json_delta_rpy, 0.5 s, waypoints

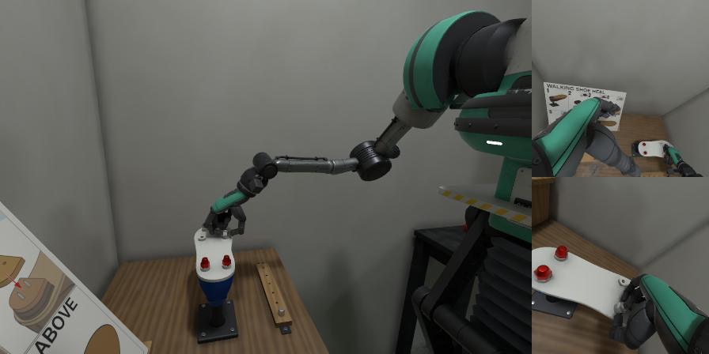R 467 -383 168, -2 -1 -100, 97 -23 -1, 13, tips 18 27 106, 17 67 108, 6 44 73, -10 40 64, -21 39 57. L 498 30 646, -4 -73 -68, -93 -22 29, 96, tips 15 12 123, 21 -106 124, 4 -106 125, -13 -107 122, -28 -104 102. Base. Camera 514 262 494, -23 -94 -24, -97 23 2

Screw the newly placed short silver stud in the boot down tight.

{"right": {"position": {"x": 2.2, "y": -1.2, "z": 0.6}, "rotation": {"roll": 1.0, "pitch": -0.5, "yaw": 56.5}, "grip": 0.13, "thumb": {"thumb_x": 0.0, "thumb_y": 0.1, "thumb_z": -0.1}, "index": {"index_x": -0.2, "index_y": 0.1, "index_z": 0.0}, "middle": {"middle_x": -0.2, "middle_y": 0.2, "middle_z": 0.5}, "ring": {"ring_x": 0.0, "ring_y": 0.1, "ring_z": 1.3}, "little": {"little_x": -0.1, "little_y": 0.0, "little_z": 2.4}}, "left": {"position": {"x": 0.4, "y": 0.0, "z": -0.5}}}
